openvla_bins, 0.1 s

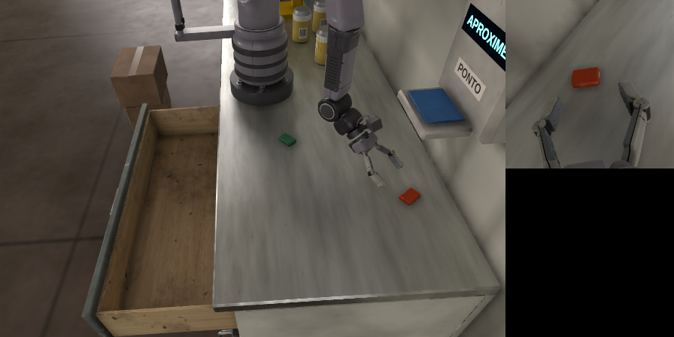R 313 11 840, 62 78 -2, -70 55 -46, 65. Camera 840, -5 -70 -71

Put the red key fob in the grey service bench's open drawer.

128 128 129 128 128 128 180
